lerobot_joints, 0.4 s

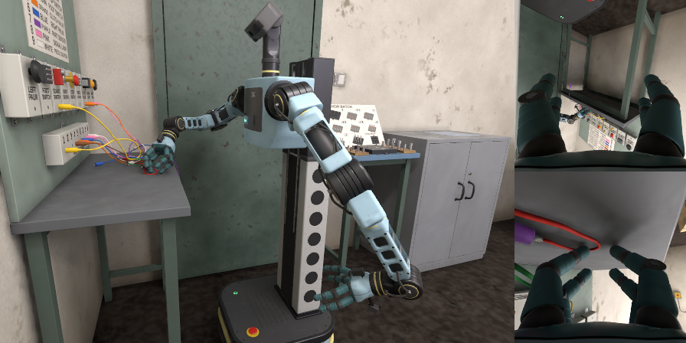R joints 24 67 -40 126 75 -44 -104, 451 -130 847, 40 63 -66, -85 53 0, 25, tips 18 -21 131, 19 20 131, -19 21 131, -19 -21 131. L joints -14 50 -118 42 66 98 -97, 2 365 575, 64 -67 -39, 68 72 -12, 112, tips 19 66 131, 19 -66 131, -19 -66 131, -19 66 131. Torso joints 612. Base. Camera 456 1002 1101, -33 -91 -24, -94 34 2
{"right_j1.pos": 24.2, "right_j2.pos": 66.6, "right_j3.pos": -39.8, "right_j4.pos": 126.1, "right_j5.pos": 75.1, "right_j6.pos": -44.5, "right_j7.pos": -103.6, "right_grip.pos": 23, "right_thumb_x.pos": 18.4, "right_thumb_y.pos": -21.3, "right_thumb_z.pos": 131.2, "right_index_x.pos": 18.6, "right_index_y.pos": 20.2, "right_index_z.pos": 130.9, "right_middle_x.pos": -18.6, "right_middle_y.pos": 20.9, "right_middle_z.pos": 131.2, "right_ring_x.pos": -18.6, "right_ring_y.pos": -20.6, "right_ring_z.pos": 131.4, "left_j1.pos": -13.7, "left_j2.pos": 50.0, "left_j3.pos": -117.5, "left_j4.pos": 42.5, "left_j5.pos": 66.4, "left_j6.pos": 97.5, "left_j7.pos": -97.1, "left_grip.pos": 100, "left_thumb_x.pos": 18.6, "left_thumb_y.pos": 66.0, "left_thumb_z.pos": 131.1, "left_index_x.pos": 18.6, "left_index_y.pos": -66.1, "left_index_z.pos": 131.0, "left_middle_x.pos": -18.6, "left_middle_y.pos": -66.1, "left_middle_z.pos": 131.0, "left_ring_x.pos": -18.6, "left_ring_y.pos": 66.1, "left_ring_z.pos": 131.1, "t1.pos": 611.8, "forward.pos": 0.0, "left.pos": 0.0, "turn_left.pos": 0.0}

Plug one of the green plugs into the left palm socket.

{"right_j1.pos": 24.2, "right_j2.pos": 66.4, "right_j3.pos": -39.9, "right_j4.pos": 125.9, "right_j5.pos": 75.0, "right_j6.pos": -44.6, "right_j7.pos": -103.6, "right_grip.pos": 9, "right_thumb_x.pos": 18.6, "right_thumb_y.pos": -12.0, "right_thumb_z.pos": 131.3, "right_index_x.pos": 18.6, "right_index_y.pos": 12.9, "right_index_z.pos": 131.6, "right_middle_x.pos": -18.6, "right_middle_y.pos": 12.4, "right_middle_z.pos": 131.2, "right_ring_x.pos": -18.6, "right_ring_y.pos": -10.4, "right_ring_z.pos": 131.4, "left_j1.pos": -13.6, "left_j2.pos": 50.3, "left_j3.pos": -117.6, "left_j4.pos": 42.9, "left_j5.pos": 66.3, "left_j6.pos": 97.4, "left_j7.pos": -97.3, "left_grip.pos": 100, "left_thumb_x.pos": 18.6, "left_thumb_y.pos": 66.1, "left_thumb_z.pos": 131.0, "left_index_x.pos": 18.6, "left_index_y.pos": -66.1, "left_index_z.pos": 131.0, "left_middle_x.pos": -18.6, "left_middle_y.pos": -66.1, "left_middle_z.pos": 131.0, "left_ring_x.pos": -18.6, "left_ring_y.pos": 66.1, "left_ring_z.pos": 131.0, "t1.pos": 611.5, "forward.pos": 0.0, "left.pos": 0.0, "turn_left.pos": 0.0}
